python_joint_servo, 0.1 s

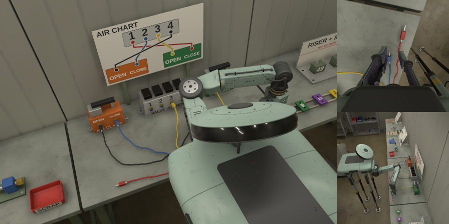R joints 2 109 80 106 -111 -94 -28, 474 -392 931, 0 1 -100, -99 -15 0, 30. Torso joints 600. Base. Camera -269 302 1996, 65 -19 -73, -36 -93 -7
arm.servo_j([0.030, 1.894, 1.397, 1.846, -1.929, -1.648, -0.497])
arm.gripper.move(0.030)
torso.move(0.600)
base.move(0.000, 0.000, 0.000)

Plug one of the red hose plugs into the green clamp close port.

arm.servo_j([0.115, 1.879, 1.415, 1.821, -1.903, -1.637, -0.428])
